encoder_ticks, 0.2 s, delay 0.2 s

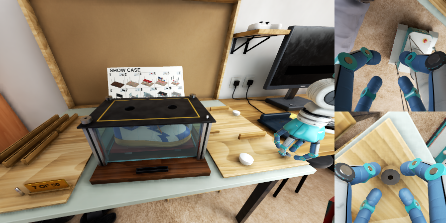R joints 6 106 -68 116 74 -27 -50, 164 -561 36, 0 0 -100, 24 97 0, 36, tips 0 -24 123, 25 0 123, 0 25 123, -25 0 123. L joints 78 87 -66 125 -77 88 23, 365 333 312, 1 0 -100, 84 -54 1, 34, tips 0 24 123, 24 0 123, 0 -24 123, -23 0 123. Torso joints 489. Base. Head -32 29. Camera 153 -48 349, 74 -47 -48, -53 -85 0
2117,3258,1275,3369,2892,1737,1482,36,0,-24,123,25,0,123,0,25,123,-25,0,123,2932,3039,1301,3467,1170,3049,2310,34,0,24,123,24,0,123,0,-24,123,-23,0,123,489,0,0,2048,1684,2374

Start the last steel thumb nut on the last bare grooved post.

2113,3231,1273,3349,2867,1736,1496,35,0,-24,123,25,0,123,0,24,123,-25,0,123,2932,3039,1301,3467,1170,3049,2310,34,0,24,123,23,0,123,0,-24,124,-24,0,124,489,0,0,2048,1685,2374
